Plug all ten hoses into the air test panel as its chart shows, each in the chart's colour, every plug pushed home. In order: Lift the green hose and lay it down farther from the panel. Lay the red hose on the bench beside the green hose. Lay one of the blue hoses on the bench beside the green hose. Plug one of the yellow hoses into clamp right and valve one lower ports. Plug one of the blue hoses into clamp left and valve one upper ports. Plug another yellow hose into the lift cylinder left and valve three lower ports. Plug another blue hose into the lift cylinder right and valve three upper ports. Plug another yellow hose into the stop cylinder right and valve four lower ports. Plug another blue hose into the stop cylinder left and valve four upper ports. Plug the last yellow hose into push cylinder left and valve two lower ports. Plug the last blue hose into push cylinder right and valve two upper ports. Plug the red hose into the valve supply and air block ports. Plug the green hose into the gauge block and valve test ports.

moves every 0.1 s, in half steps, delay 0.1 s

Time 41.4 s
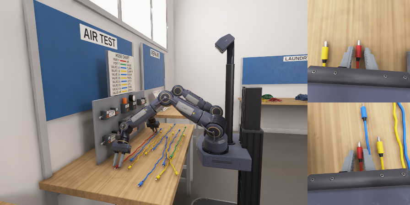C508 R504628664519582554594500467020e554531624 L447629498481582446406500533026e523536534

hold
R502492499500500500497
R500486500
R495488503
R491496504
R494506502
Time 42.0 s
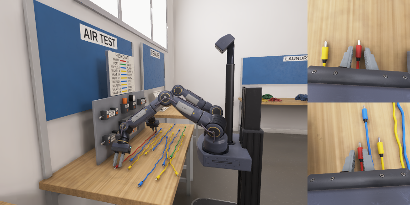C508 R503626665519582554594500467017e554530624 L447629498481582446406500533026e523536534

R500510500
R500510500
R500510500
hold
hold
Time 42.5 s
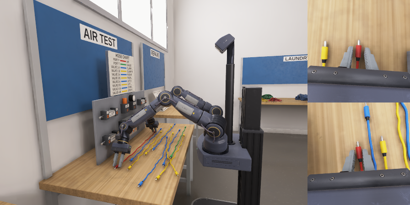C508 R502628665519582554594499467017e553532624 L447629498481582446406500533026e523536534

hold
hold
R501498502500500500483 L502498499501500502474
hold
hold
hold
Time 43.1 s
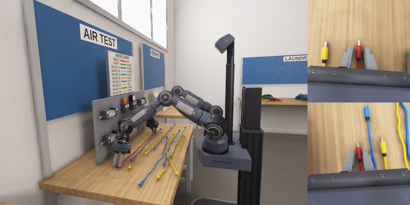C508 R502628665519582554594500467017e553532624 L447629498481582446406499533013e523536534

hold
hold
R503494498 L503492501
R504468500 L505466504
R512442504 L515442509
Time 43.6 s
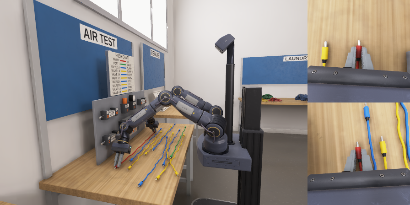C508 R502628665519582554594499467012e553532624 L447629498481582446406499533012e523536534

R542444521498498501500 L545444526500498500500
R571466540 L576466541
R587486554 L592482550
R590496554 L596492553499498498500e555456534
R592498555 L597496552e555462534
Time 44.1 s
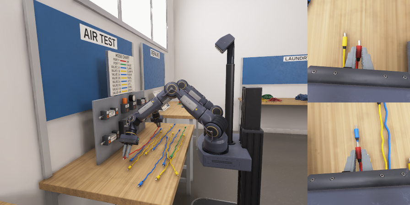C508 R515618672518582554595500468012e564519628 L461618506481582446405499532012e535522539

R591496553500498500500 L596496550500498500500e557466533
R594496554 L597496552500498500500e561470532
R593498552 L597498552e560474530
R591498553502498499500 L597498552499496498500
R590496551 L596496550
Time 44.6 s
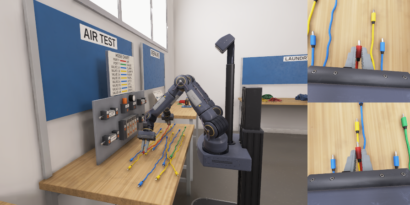C508 R541617687518582554595500469012e578510635 L488617520481582446405499531012e553512548

R591496553 L597498552
R594498554500500500500e552486529 L597498552
R594498554e551488527 L597498552502498499500
R590500551500498500500 L596500550
R575520542 L580520539500498500500
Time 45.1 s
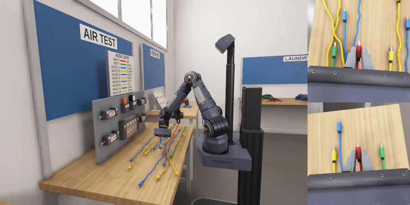C508 R566617702517582555596500470012e592505641 L514617535483582445405500530012e571507553

R557540533 L559542529
R532550520 L531552516
R510544505 L511546502
R503524498 L502528496
R501506497
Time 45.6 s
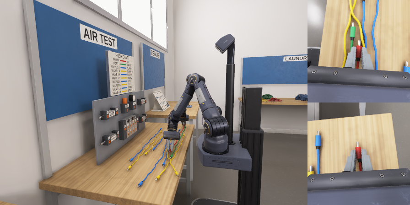C508 R578627709517582555596499471012e587510645 L528626541483582445404500529012e576511562

hold
hold
hold
hold
R501500497500500500514 L501504497501498497514
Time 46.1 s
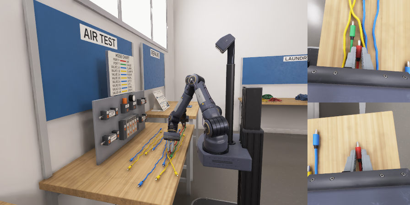C508 R578628709517582555596500471012e586510646 L528627541482582445404499529012e576512563

hold
L499504498502500499500
hold
hold
hold
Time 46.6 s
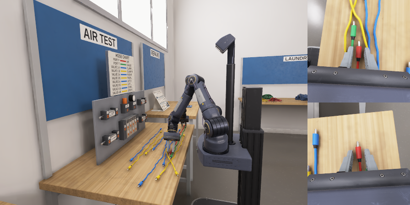C508 R578629709517582555596499471026e586511646 L528627541484582445404500528025e576512563

R501492497 L497498499
R500468500 L496474500
R495442503 L492448503
R483428514 L476434515500502500500
R467430526500502500500 L456434528
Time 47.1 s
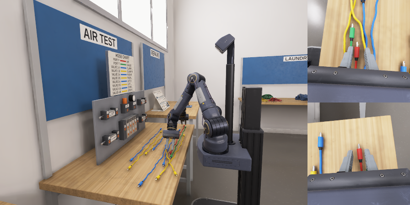C508 R578622710517582555596500471026e592507645 L527622542484582445404500528026e577508558

R451448539500504500500 L439450542500502500500
R441466545500504500500 L427468549500504500500e464514507
R438484547500504500500 L424486551e454526520
R439496549501504502500 L424500549500504500500
R451524539 L438528540
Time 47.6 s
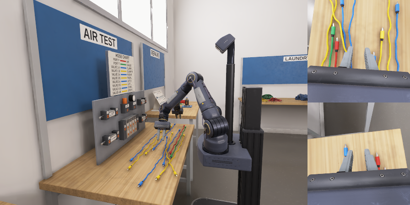C508 R564610721519582554595499468026e593508647 L510610554482582446405500531026e571509557

R467550526501502502500 L458552527
R484558512 L480558513
R495554503 L495554503
R501530497 L501532497
hold
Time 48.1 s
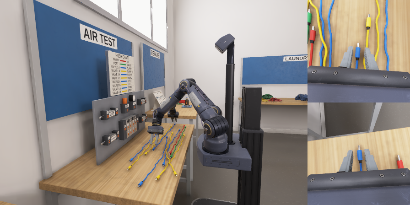C508 R556623728519582554594500466026e580519653 L500623561482582445405500532026e561521566

L502500499
hold
R502498499
hold
hold
L501500494
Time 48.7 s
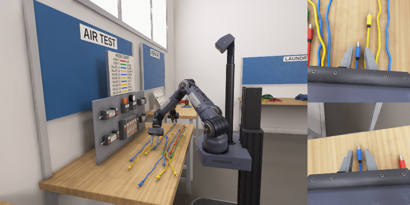C508 R556623727519582554594500467026e580519653 L500624561482582446405500532026e561521566

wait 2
R501498497
hold
R501504494 L502504499500500500494
R501516494501496497500 L502516499
R502522496 L502524499
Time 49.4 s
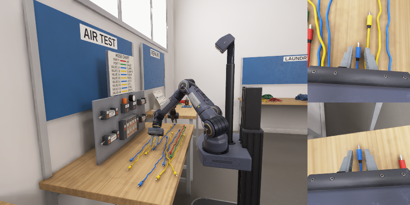C508 R556624727519582554594500467026e580519653 L500624560482582446405500532026e561521566

R501522497 L502524499
R502514499 L502516499
R502504499
L502506496500500500500
hold
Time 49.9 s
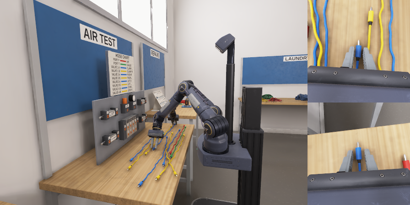C508 R556629727519582554595499468026e577522654 L500628561481582445405500532020e561524569

hold
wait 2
L502500496502500499497
L503494498
L508492495
L513496494
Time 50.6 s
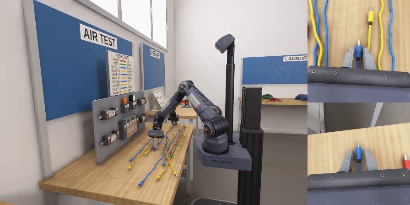C508 R556629727519582554595499468026e577522653 L500628560481582446405499532020e561524568

L509502496
L505508497
L501508497
L501504497
hold
